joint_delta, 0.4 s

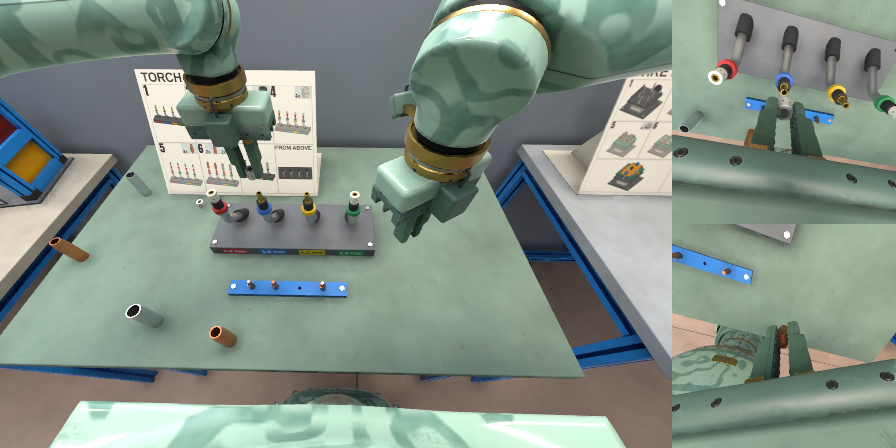R joints 128 31 -101 127 -98 95 -147, 355 -92 234, 1 -1 -100, 51 -86 1, 10. L joints 116 38 -97 106 138 -109 102, 475 154 231, 1 0 -100, 0 -100 0, 16. Torso joints 282. Base. Camera 162 2 508, 59 1 -81, 2 -100 0

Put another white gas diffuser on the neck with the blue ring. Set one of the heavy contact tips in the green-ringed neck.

R500500500500500500500490 L458535501608339568548484
